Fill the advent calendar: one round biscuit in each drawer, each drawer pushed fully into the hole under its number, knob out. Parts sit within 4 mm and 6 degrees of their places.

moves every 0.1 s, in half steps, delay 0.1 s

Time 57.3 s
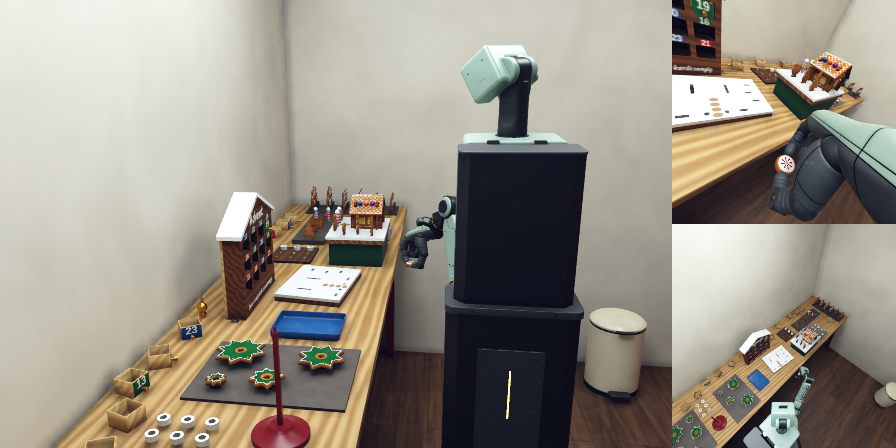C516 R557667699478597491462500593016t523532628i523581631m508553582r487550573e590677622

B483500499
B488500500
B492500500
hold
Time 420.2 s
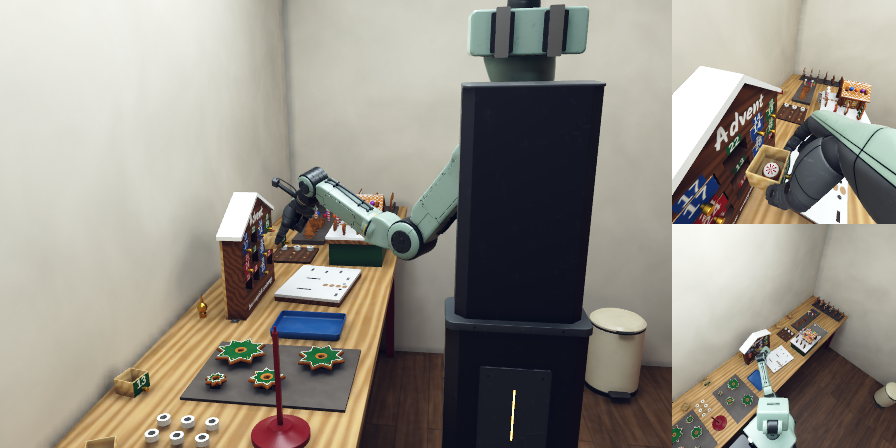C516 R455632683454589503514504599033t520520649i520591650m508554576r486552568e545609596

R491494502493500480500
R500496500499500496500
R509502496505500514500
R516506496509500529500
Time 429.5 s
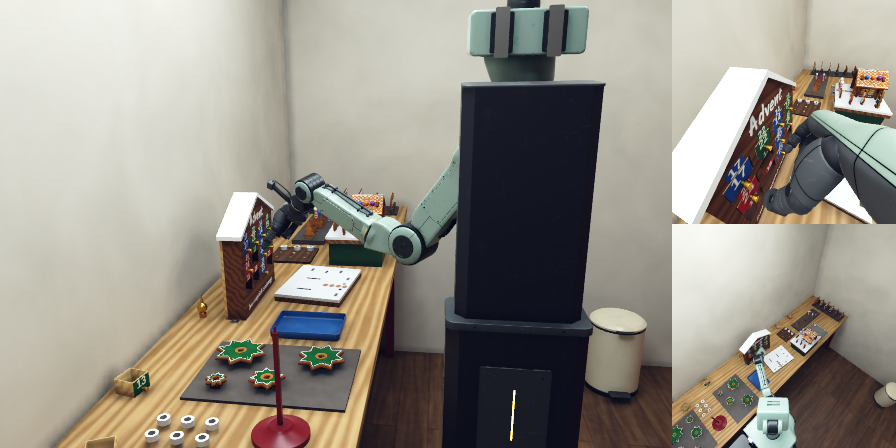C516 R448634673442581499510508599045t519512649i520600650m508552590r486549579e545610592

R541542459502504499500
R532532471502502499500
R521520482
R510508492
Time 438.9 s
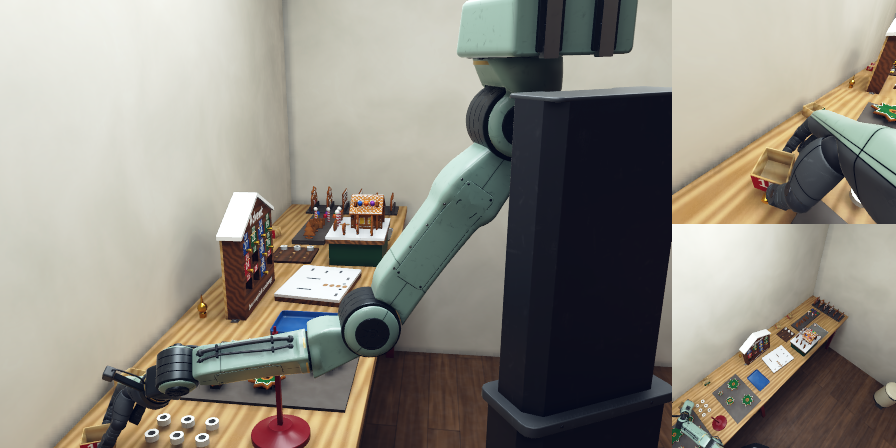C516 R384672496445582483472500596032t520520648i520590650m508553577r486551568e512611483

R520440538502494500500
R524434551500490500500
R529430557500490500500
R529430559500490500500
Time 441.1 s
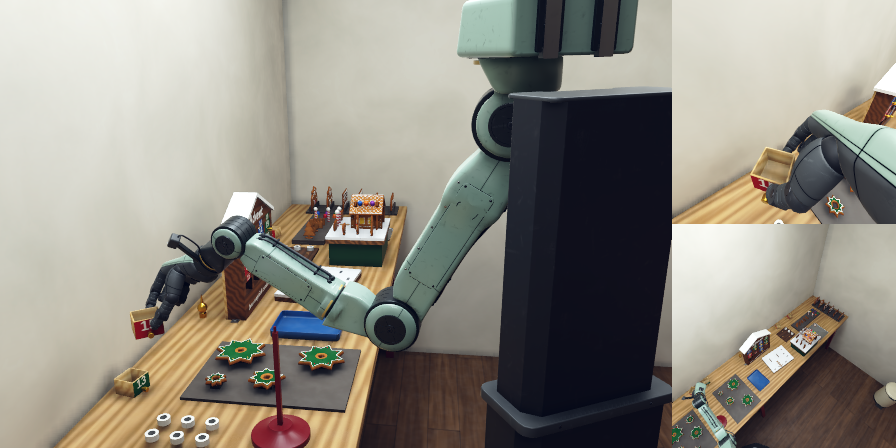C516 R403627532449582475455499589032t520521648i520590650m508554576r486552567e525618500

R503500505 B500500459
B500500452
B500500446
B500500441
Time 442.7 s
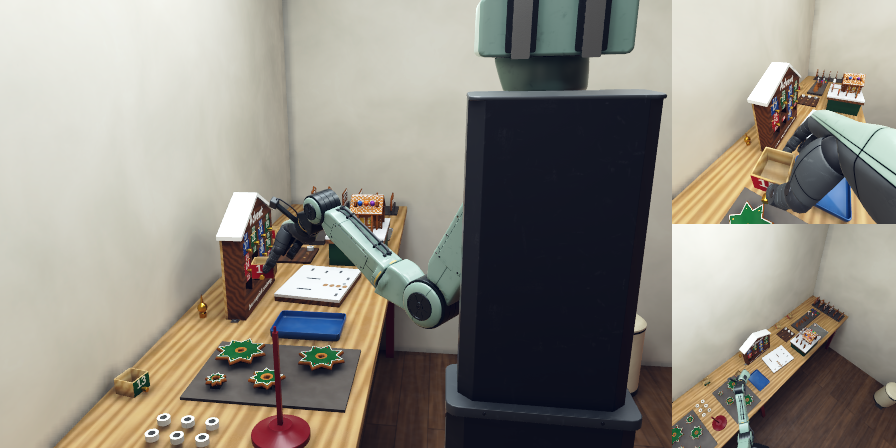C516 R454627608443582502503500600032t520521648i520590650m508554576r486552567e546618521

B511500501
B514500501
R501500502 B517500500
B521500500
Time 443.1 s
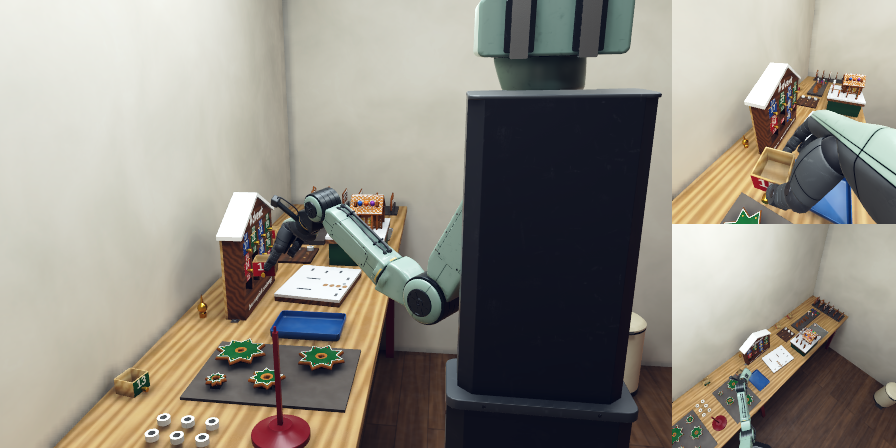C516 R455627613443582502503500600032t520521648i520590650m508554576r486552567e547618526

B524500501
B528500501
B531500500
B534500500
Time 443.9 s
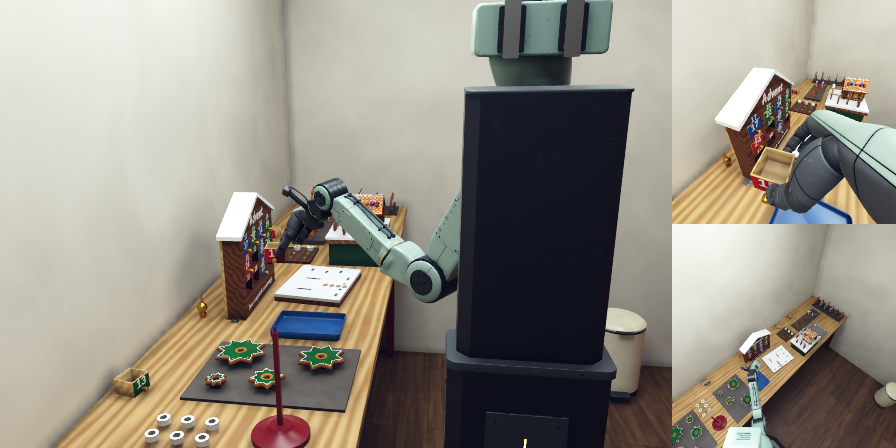C516 R460627640443582502503499600032t520521648i520590650m508554576r486552567e552618552

B548500501
B550500501
B553500501
B555500501
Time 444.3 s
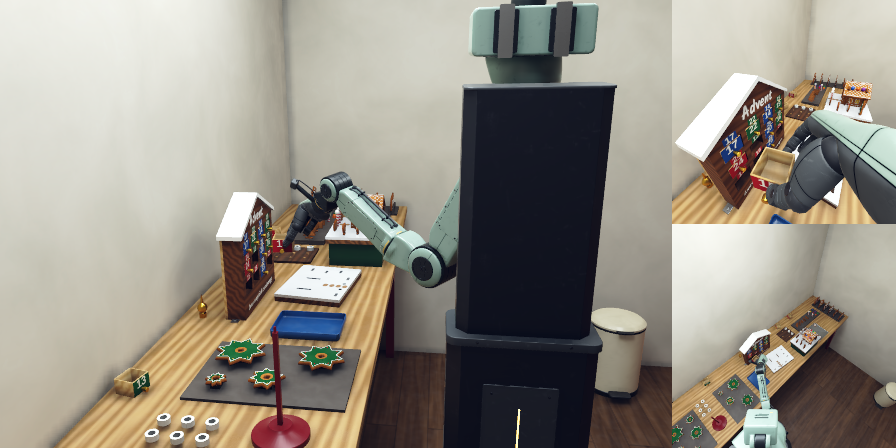C516 R463627662443582502502499600032t520521648i520590650m508554576r486552567e555618573

B556500501
B558500501
B560500501
B562500501
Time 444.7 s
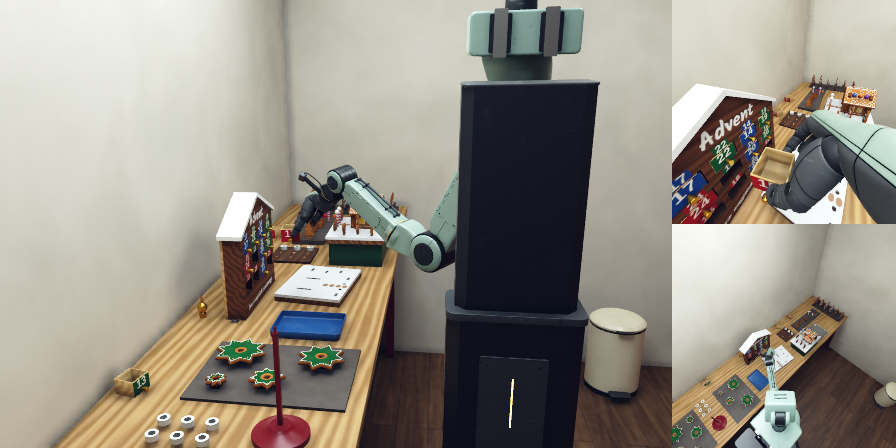C516 R467627687443582502502499600032t520521648i520590650m508554576r486552567e559618598

B563500501
B564500501
B564500501
B565500501
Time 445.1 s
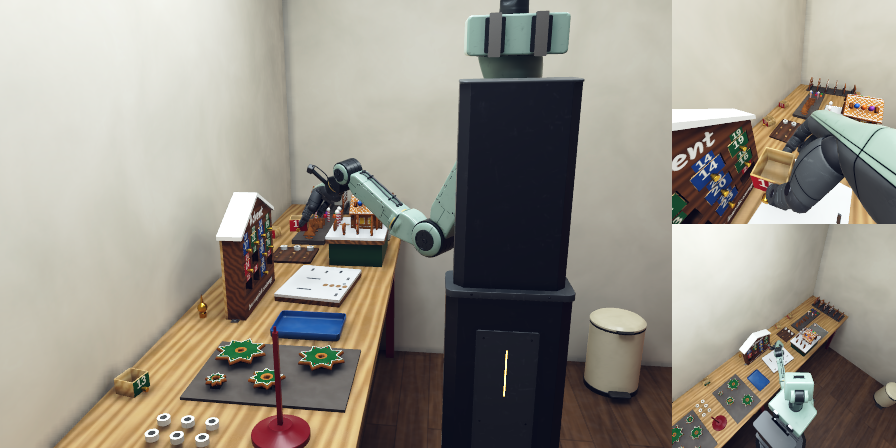C516 R472627715443582501502500600032t520521648i520590650m508554576r486552567e564618626

B566500501
B566500501
B567500501
B566500502
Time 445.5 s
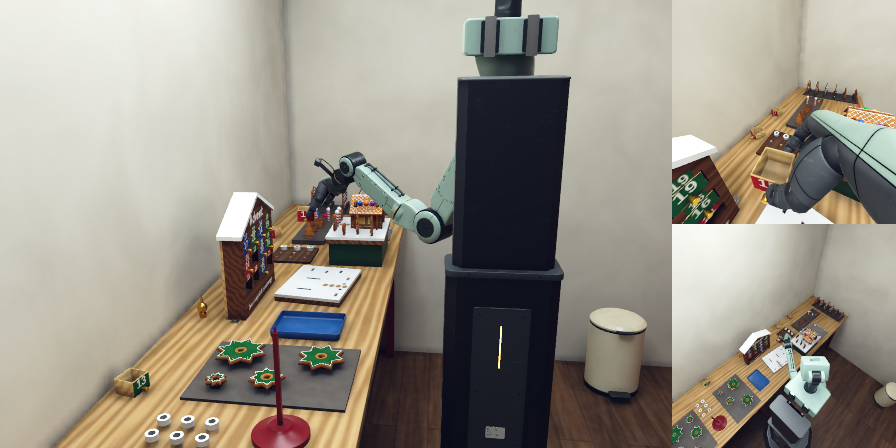C516 R476627744443582501501500600032t520521648i520590650m508554576r486552567e569618655

B566500502
B565500501
B564500501
B564500501
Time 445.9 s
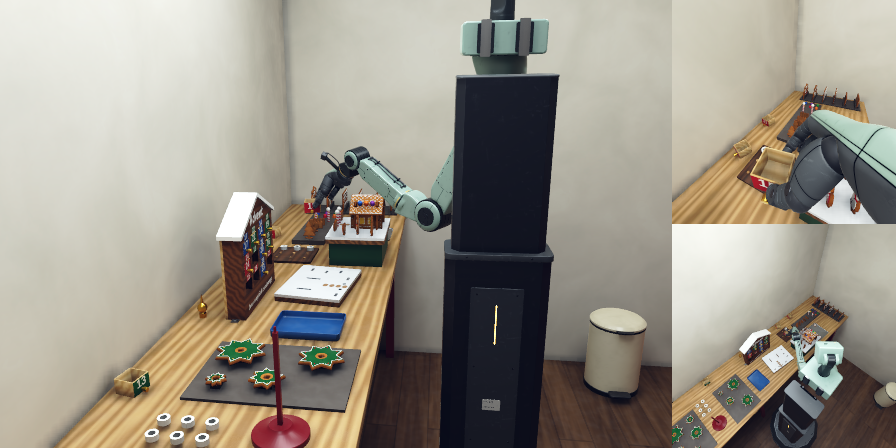C516 R480627772443582501501500600032t520521648i520590650m508554576r486552567e573618684

B563500501
B562500501
B560500501
B558500501
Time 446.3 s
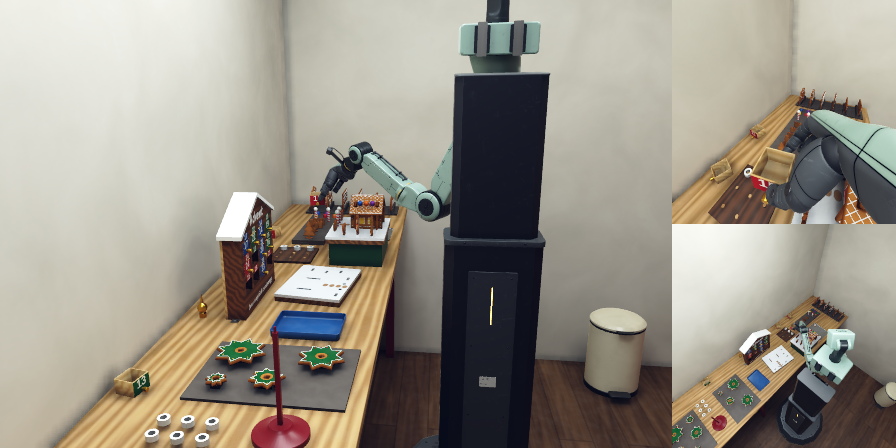C516 R484627800443582501501500600032t520521648i520590650m508554576r486552567e578618712

B557500501
B555500501
B553500501
B551500501
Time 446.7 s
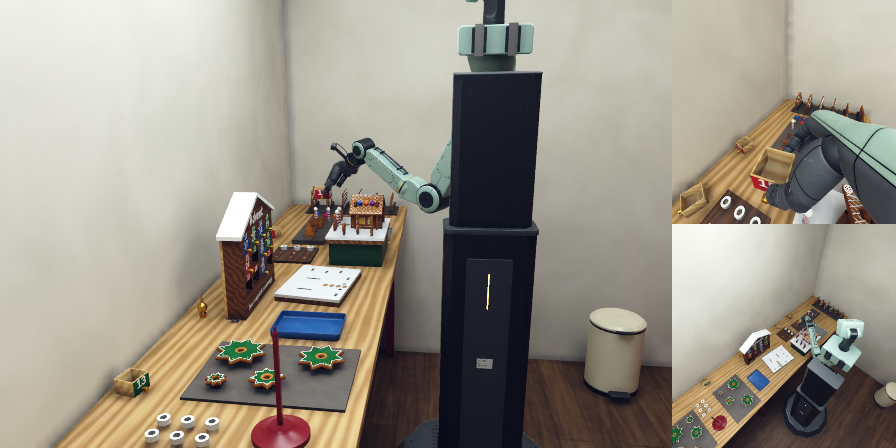C516 R488627824443582501500500600032t520521648i520590650m508554576r486552567e582618737

B548500501
B545500501
B543500501
B541500501
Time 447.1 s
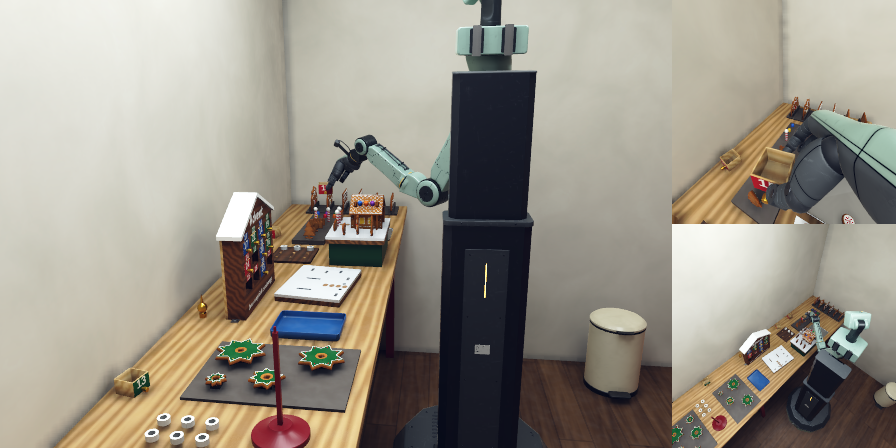C516 R491627845443582500500500600032t520521648i520590650m508554576r486552567e585618759

B538500501
B534500500
B531500500
B528500500
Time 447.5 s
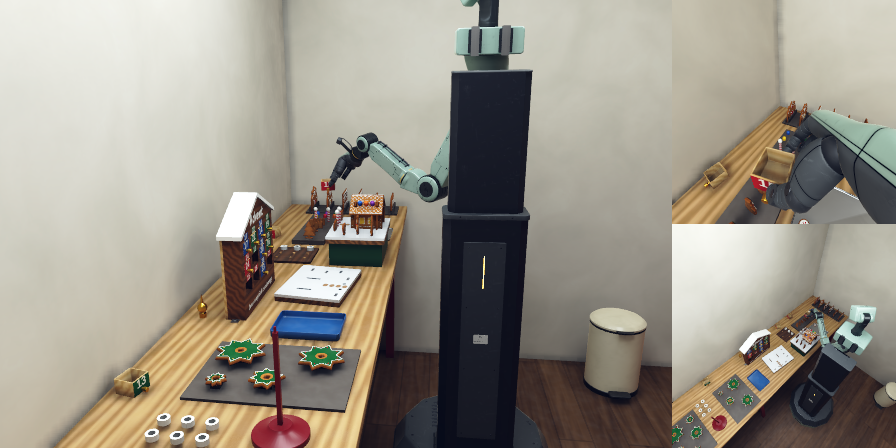C516 R493627861443582500500500600032t520521648i520590650m508554576r486552567e587618776

B525500501
B521500501
B518500500
B514500500
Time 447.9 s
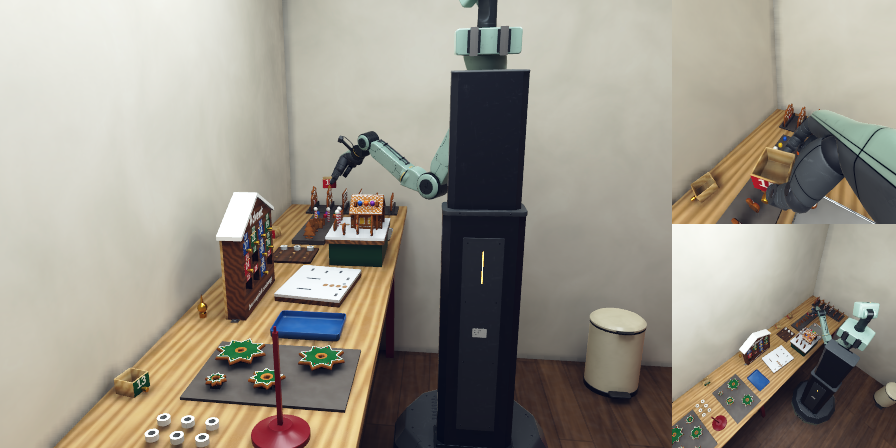C516 R494627872443582500500500600032t520521648i520590650m508554576r486552567e589618787

B511500500
B507500500
B504500500
hold
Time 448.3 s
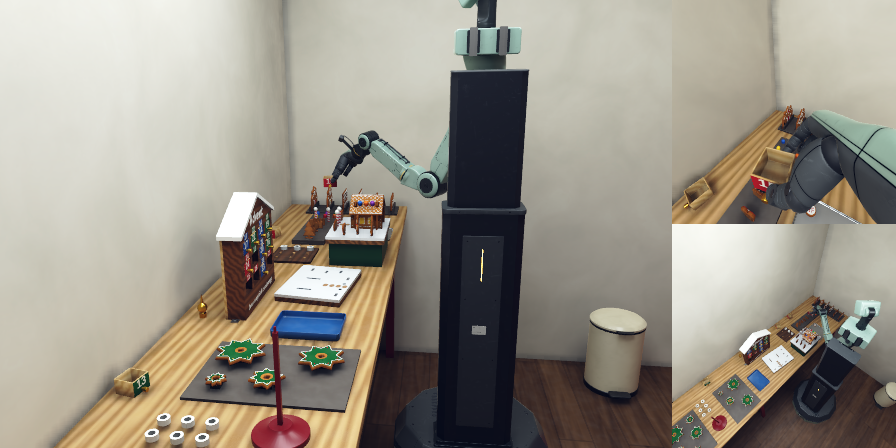C516 R495627876443582500500500600032t520521648i520590650m508554576r486552567e590618792

hold
hold
R509504504500498500500
R520512511
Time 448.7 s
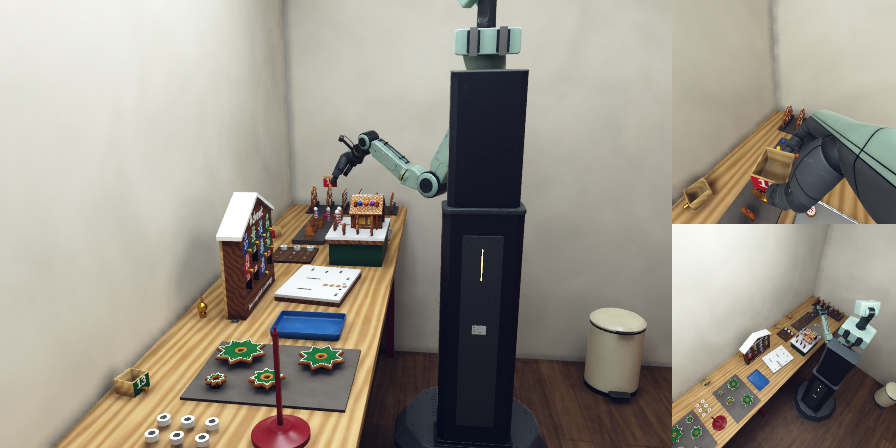C516 R495627876443582500499500600032t520521648i520590650m508554576r486552567e590618792

R536522521500494500500
R551530529500492500500
R565538537500490500500
R572544540500488500500
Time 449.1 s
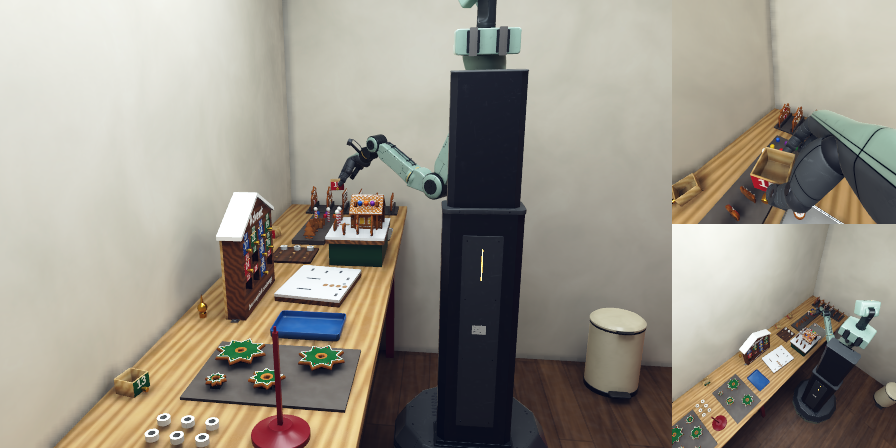C516 R504632881443582497495500600032t520521648i520590650m508554576r486552567e595619793

R575546545500488502500
R577548546500488500500
R578548544500488500500
R578546544500488500500
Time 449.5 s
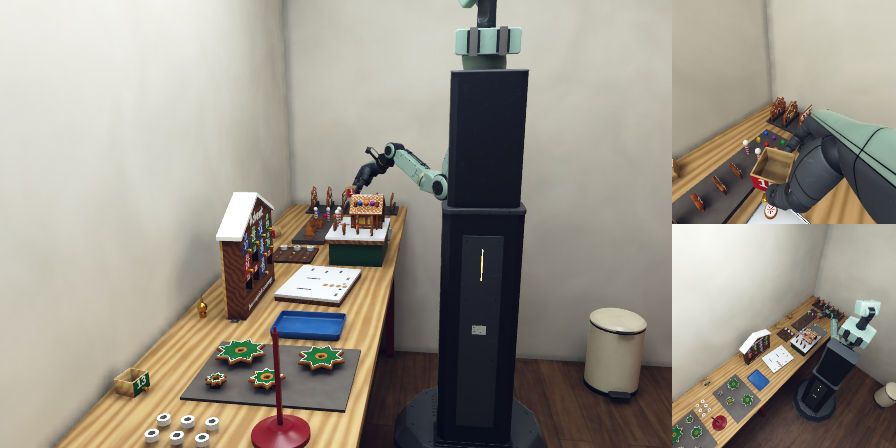C516 R521643891443582491485500599032t520521648i520590650m508554576r486552567e604621794

R578546544500488500500
R577544546500488500500
R577544546500488500500
R576546543500488498500
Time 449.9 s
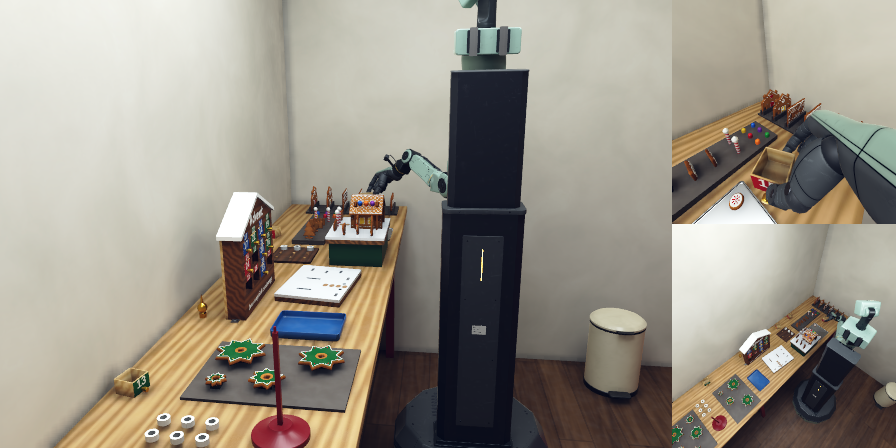C516 R539653900444582485475500597032t520521648i520590650m508554576r486552567e610620799

R571544540500488498500
R563540536500490500500
R547534526500494500500
R527530515500496498500
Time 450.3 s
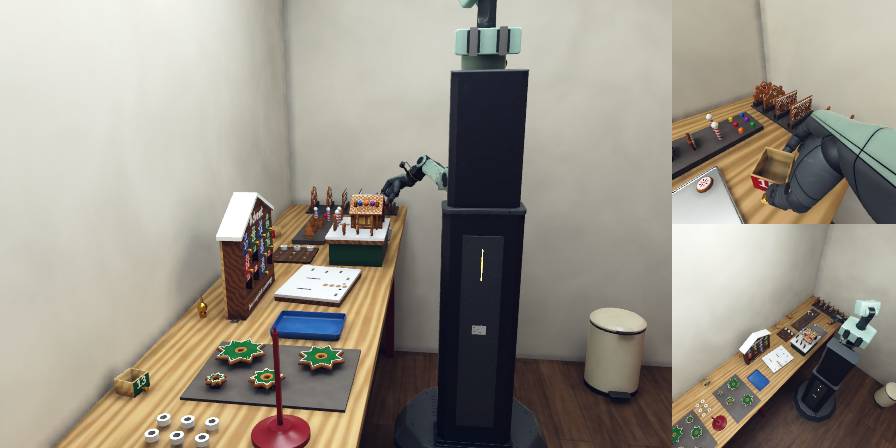C516 R554663909445581481467500594032t520521648i520590650m508554576r486552567e615617808

R511526507
R502522500
R500512500
hold
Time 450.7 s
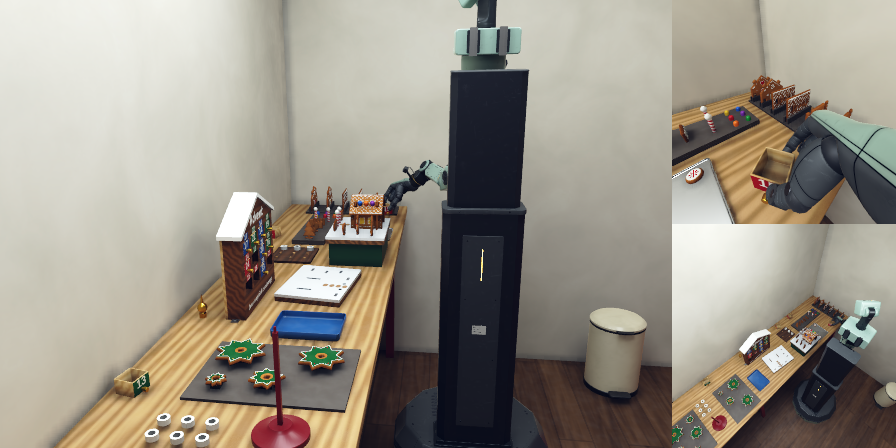C516 R556668910446582480465500594032t520521648i520590650m508554576r486552567e616616810

hold
hold
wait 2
R498500500
hold
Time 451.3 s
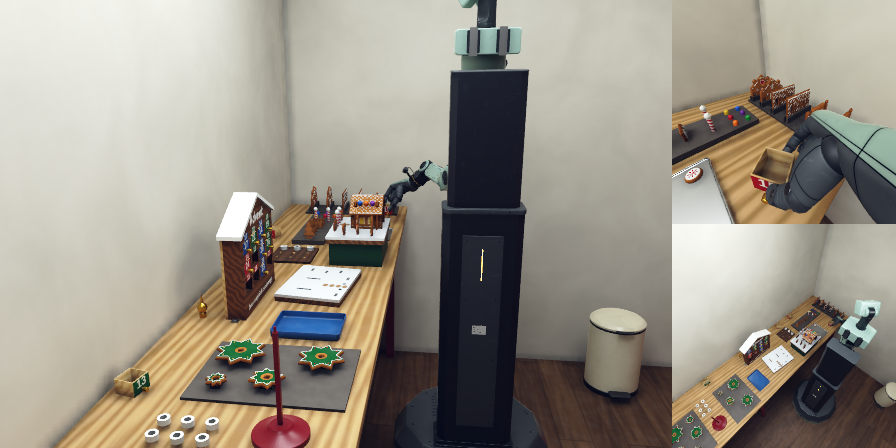C516 R556669910446582480465500594032t520521648i520590650m508554576r486552567e616616810

hold
hold
R500506502
R500514502500498500500
R499524504500496502500
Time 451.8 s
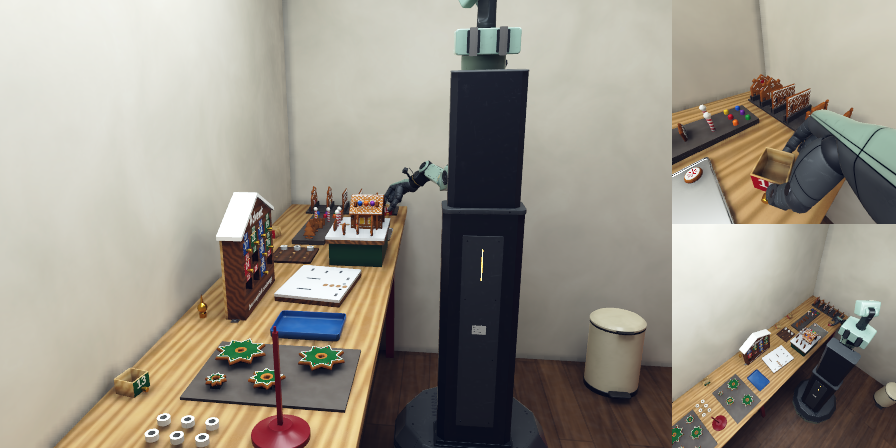C516 R556670910446582480465500594032t520521648i520590650m508554576r486552567e616616810

R499534506
R499540504498498500500
R500540500
R500528500
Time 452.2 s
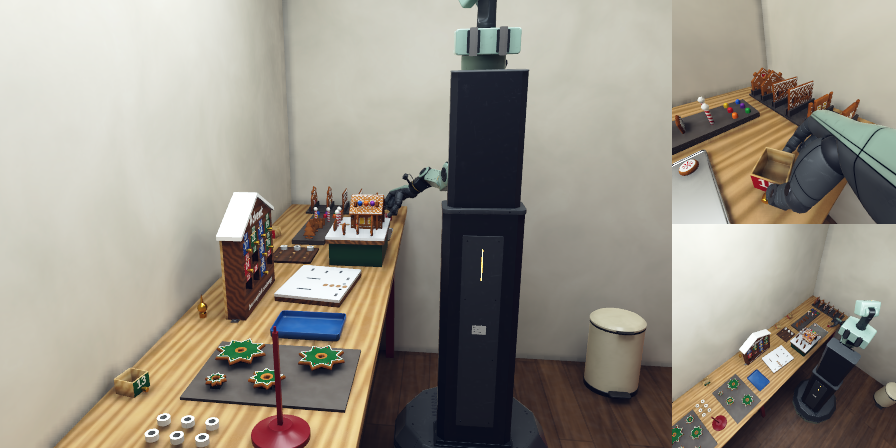C516 R556677911446581478463501593032t520521648i520590650m508554576r486552567e615613814

R500518498
R500508500
hold
hold
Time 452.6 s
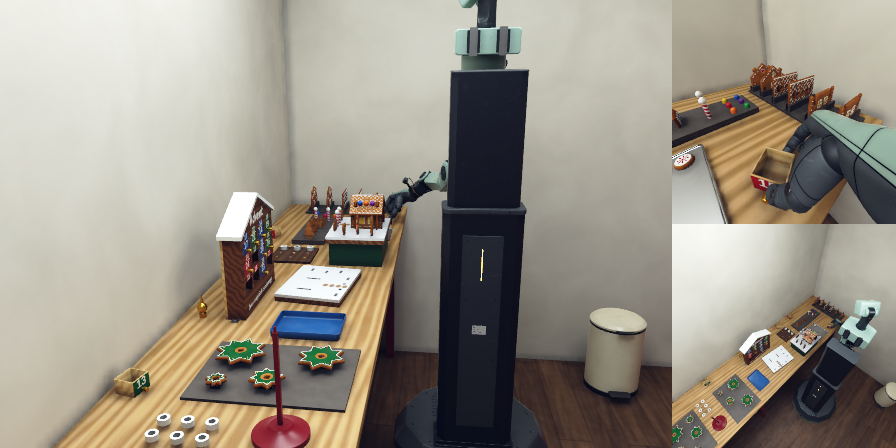C516 R556681911446581478463501593032t520521648i520590650m508554576r486552567e615612816

hold
Rt502516498i501486498
Rt502511500i500493500m500500501
Rt501496502i500508502m500499504r500499502
Rt499478502i500520502m500500507r500498505
Rt499470499i500531498m500501509r500497508
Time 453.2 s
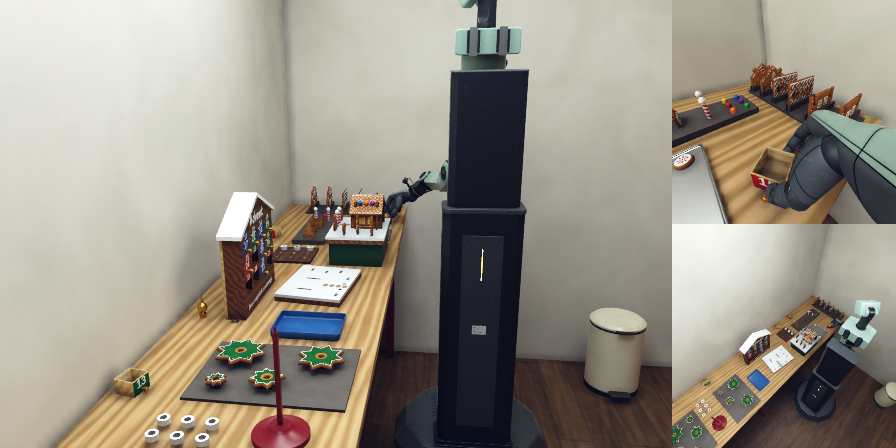C516 R556681911446582478463501593033t521521649i519593651m508553577r486552568e615612816

Rt500477498i501525496m500500507r500499507
Rt500485497m500500506r500499507
Rm500499504r500499505
hold
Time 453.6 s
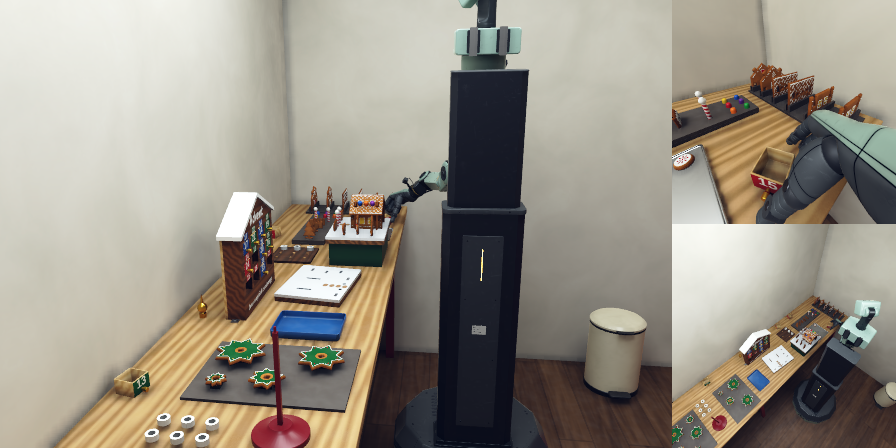C516 R556681911446582478463501593077t520491649i520621650m508553587r486549577e615612816

Rr500500501
hold
hold
R500490500
R500478500
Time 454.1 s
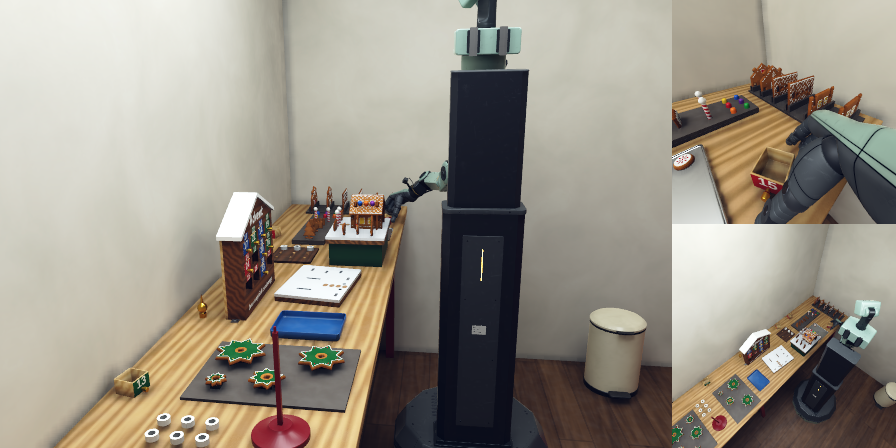C516 R556681911446582478463501593080t520487648i520620650m508553589r486548580e615612816

R500464500
R499456498t499506501i499500500
R487462493503498497500t500509501i499497500
R473476485504496491500t500511501i500493500
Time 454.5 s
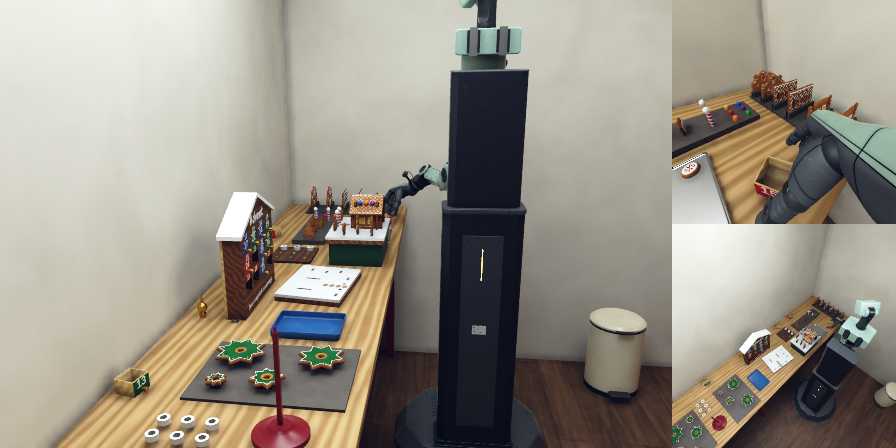C516 R555673911447582478463501593076t519491648i520619650m508553589r486548580e615614813

R453492474506492483500t500511500i500491500
R435502463510490478500t500511500i500490500
R424506459513490474500t500511500i500490500
R418508455515488473500t500510497i500490496
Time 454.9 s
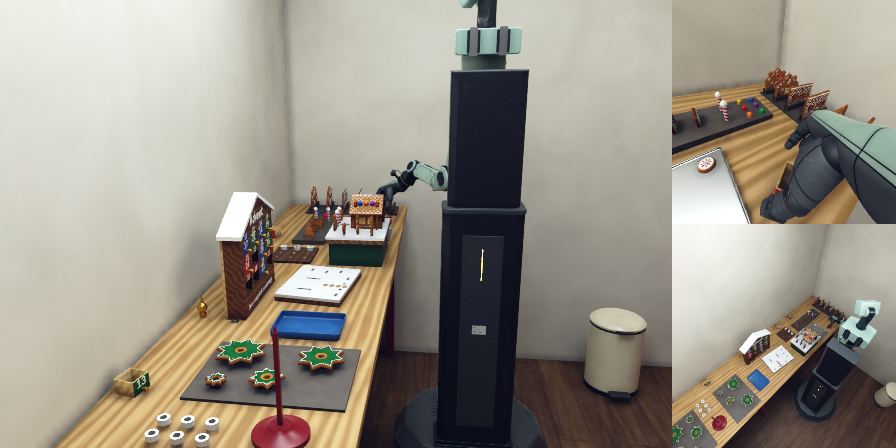C516 R544672904461590481458501591056t520505649i520608650m508553589r486548580e611616809

R417506453515488473500t500510490i500491491
R417502453515488473500t501510484i501491486
R417500453517488473500t502509483i502492484
R420498456517488473500t501505490i501497492
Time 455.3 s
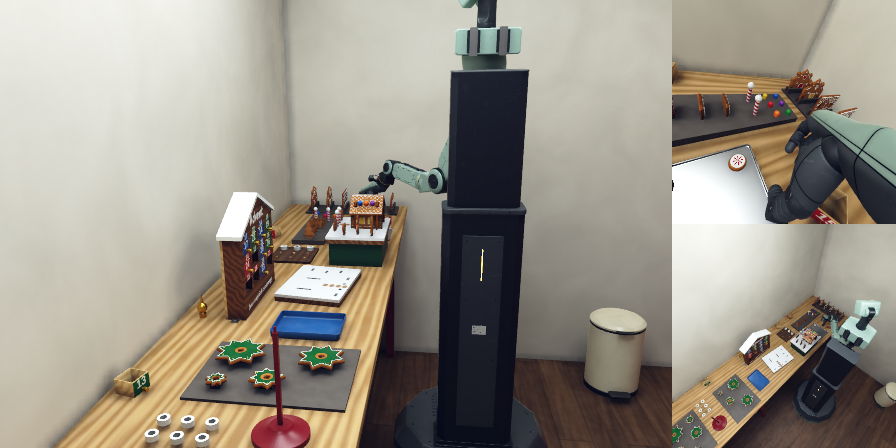C516 R527673894482598490450500586035t521519636i520593638m508553589r486548580e601617803

R431500461514490477500t501504495i501496495
R446506468511492482500t501504498i500500501
R468518480507494489500t501506498i500496500m500500498r500500498
R485528492t500500499i500498499m500500501r501500500
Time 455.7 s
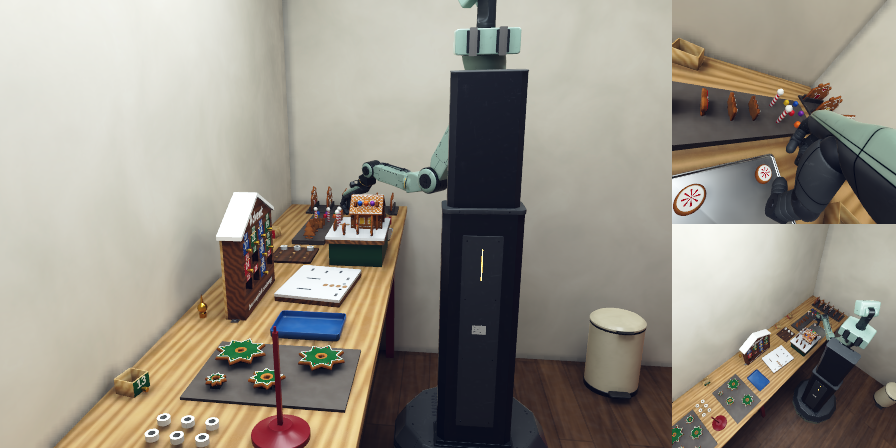C516 R513674887499600499444500583027t522525629i522590632m508553589r486548580e592615800

R496530499t499498502i500499499m499500500r501500500
R500524500t500502500i501496497m500500498r500500498
R500512498502500500500t500499500i500500499m500500501r499500501
Rm500500501
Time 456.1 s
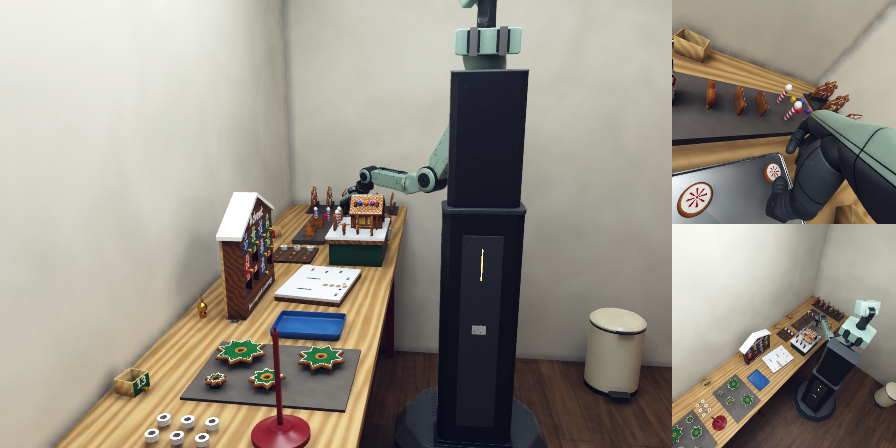C516 R512680886500600500443500582024t522527629i522586630m508553588r487549578e590615800

Rt500498500
R502500500
hold
hold
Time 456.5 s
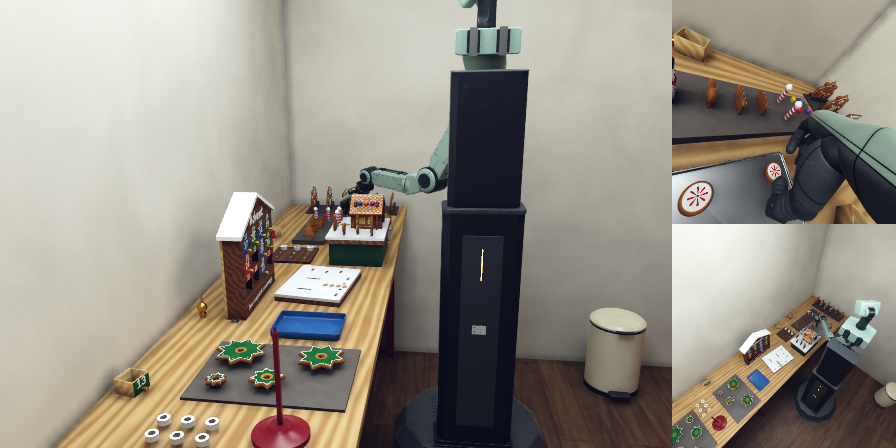C516 R512680886500600500443500582026t522525628i522587630m508553589r486548580e590615800

R500504500
R500512500
R500522498
R502530499
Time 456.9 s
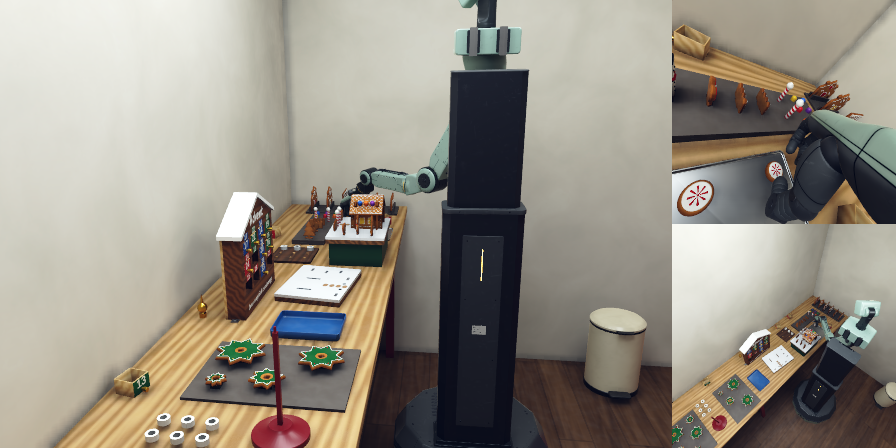C516 R512682886500600500443500582026t522525628i522587630m508553589r486548580e590615800

R502532499
R500530498498502500500
R500524498
R500514500
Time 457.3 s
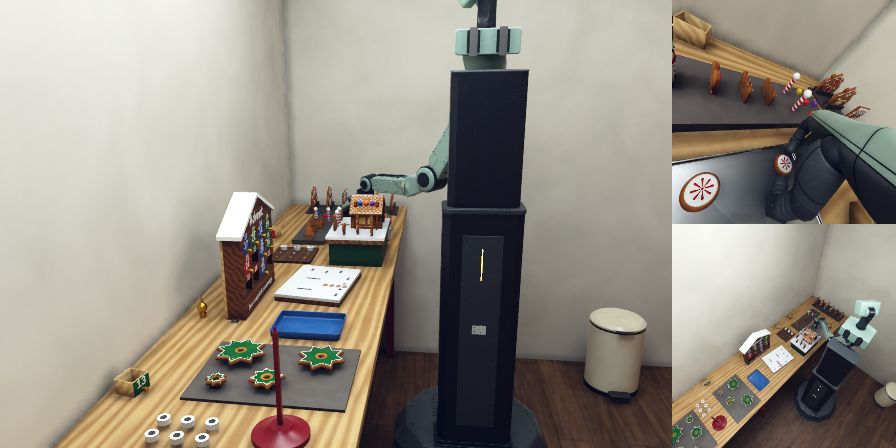C516 R513689886500600499444501583026t522525628i522587630m508553589r486548580e589614801

hold
R500504500
Rt500501500i500499501
Rt500505500i500496501
Rt500508500i501492501
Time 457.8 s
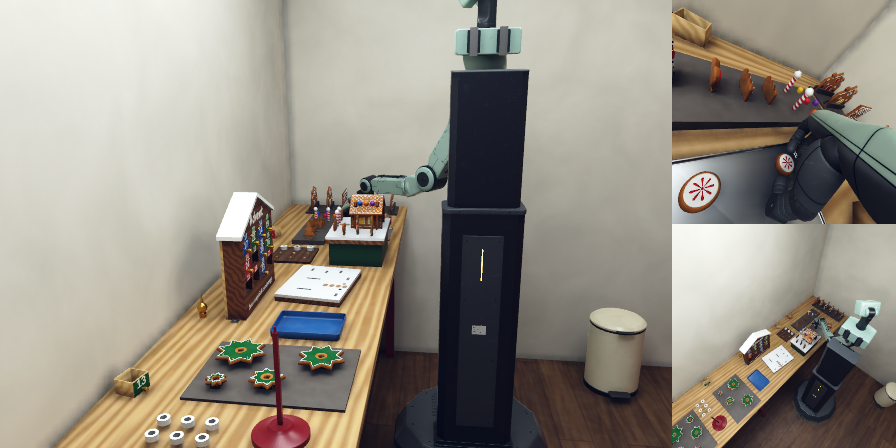C516 R513690886500600500444500583025t522525628i522586630m508553589r486548580e589614801

Rt501508501i501494501
Rt500501500i500499500m500500499r500500498
Rt500500499i500500499m500500496r500500496
Rt500501498i500499499
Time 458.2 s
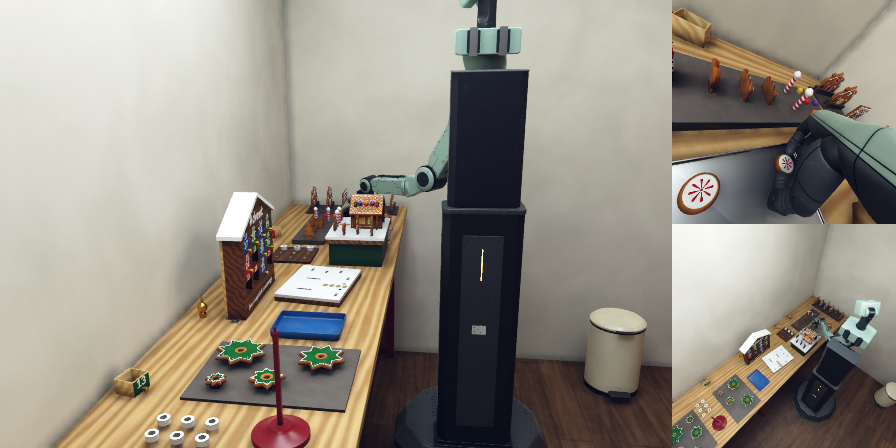C516 R512690886500600500444500583016t522532629i523581630m508553589r486548580e589614801

Rt500501499i500498500m500500496r500500496
Rt500502500m500500496r500500497
Rr500500497
Ri500498500m500500496r500501497
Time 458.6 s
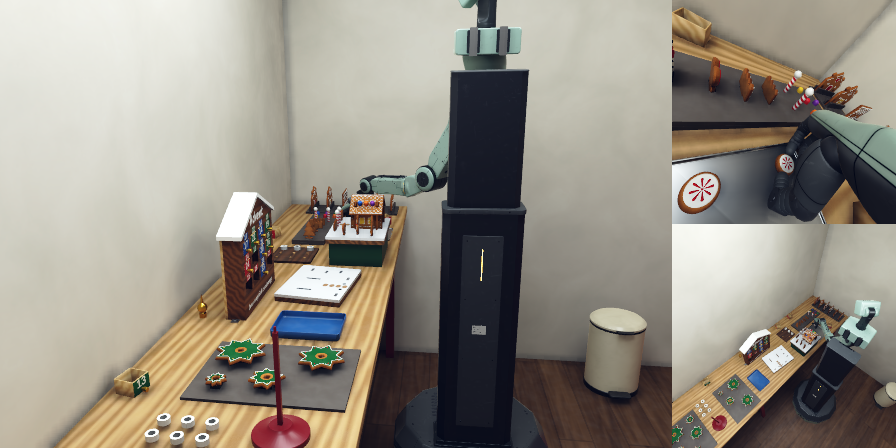C516 R512690886500600499444500583016t522532628i523581629m508553584r486549575e589614801

hold
R502500499i500497500r500501498
R502498499r500501499
R500496500t500502499
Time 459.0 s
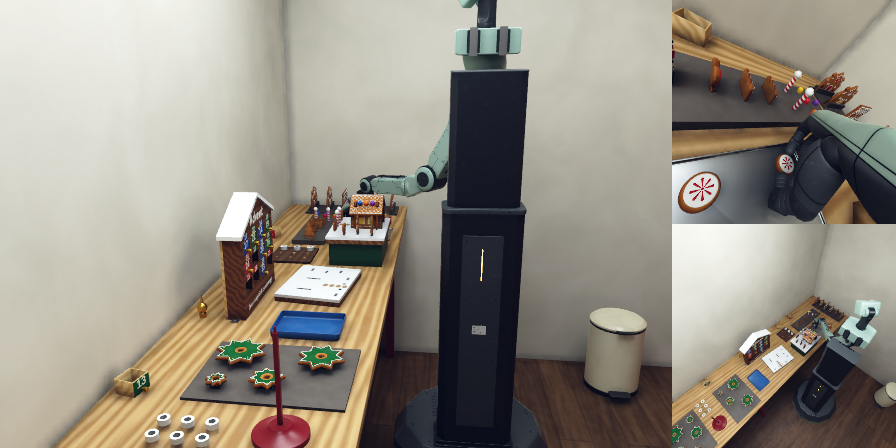C516 R513690886500600499444501583016t522532628i523581630m508553580r486550572e589614801

R500492500
R500488500t500503499
R500484500
R500472500
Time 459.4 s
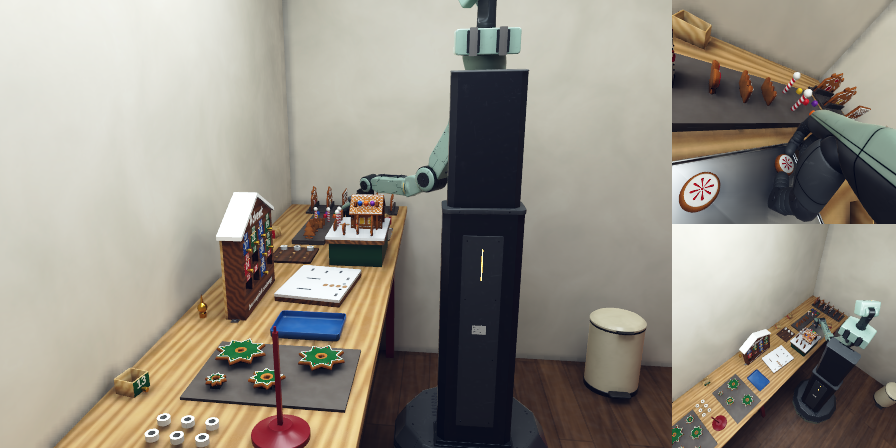C516 R513688886500600499444501583016t522532628i523581630m508553580r486550571e589614801

R504460501500502500500
R515464508500510500500
R525476516500518500500
R536482523500526500500
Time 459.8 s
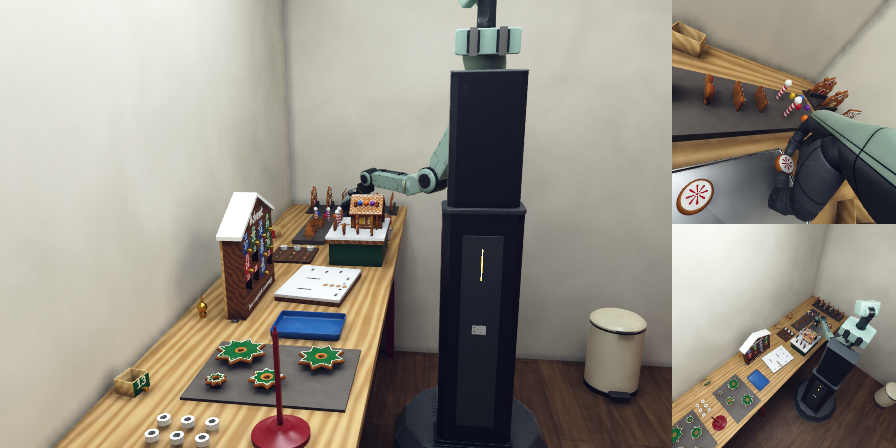C516 R514681886500600500447500585016t522532628i523581630m508553580r486550571e591615799

R543484527500532500500
R547486528500536500500
R547486528500536498500
R547488526500536498500
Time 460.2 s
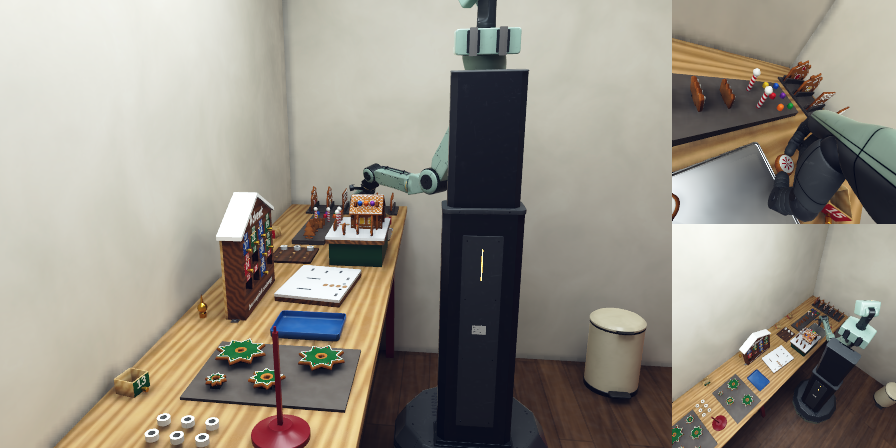C516 R523677892499600499468500595016t522532628i523581630m508553580r486550571e593616799

R549486528500536498500
R549484528500536498500
R546482530500536500500
R547480528500534500500
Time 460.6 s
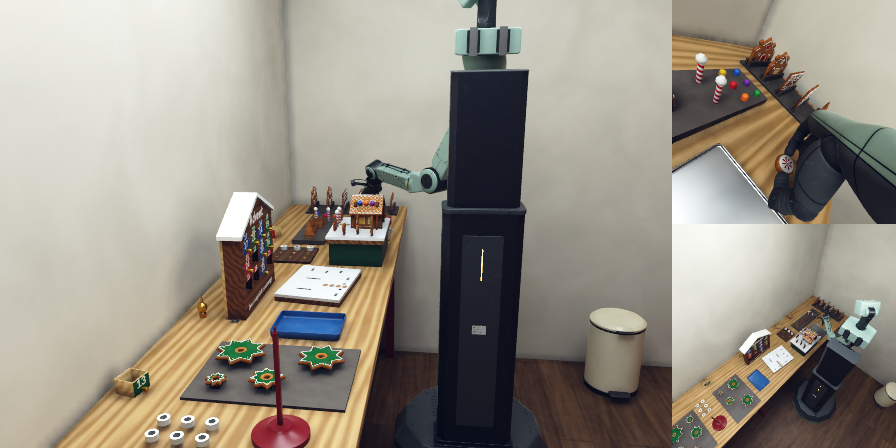C516 R534674898500600500496500600016t522532628i523581630m508553580r486550571e593615801

R547478528500534498500
R549480528500536498500
R547482528500536498500
R541484525500532498500
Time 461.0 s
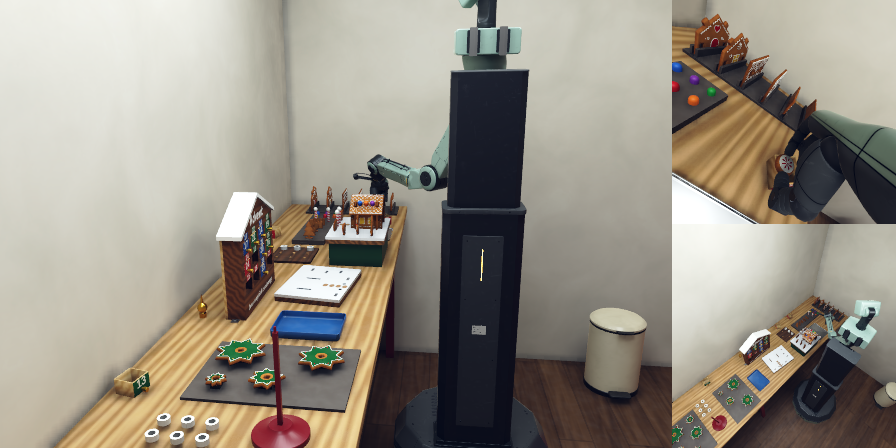C516 R545670905499600500523500597016t522532628i523581630m508553580r486550571e593614805

R534490521498526500500
R521506513498516500500
R511522507500508498500
R504528501
